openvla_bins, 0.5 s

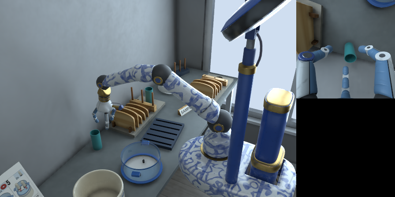R -233 128 1609, -5 83 56, -68 38 -63, 74, tips 0 -45 147, 39 23 146, -39 23 147. Base. Camera 1133, -5 -84 -54

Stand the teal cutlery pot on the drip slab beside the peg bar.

83 154 139 128 130 130 134 128 128 128 128 128 128 128 128 128 128 128 128
